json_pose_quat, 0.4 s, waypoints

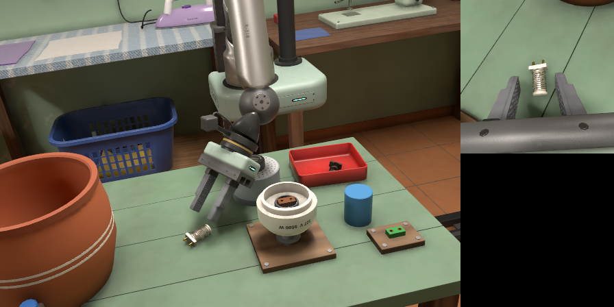R 606 -222 56, 36 -61 -70, -86 -51 0, 41. Camera 1325 -263 551, -87 12 -47, 19 98 -10
{"arm": {"position": [0.606, -0.222, 0.056], "rotation": [0.190, 0.803, -0.456, 0.334], "gripper": 0.041}}

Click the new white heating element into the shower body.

{"arm": {"position": [0.611, -0.234, 0.017], "rotation": [0.188, 0.801, -0.461, 0.331]}}
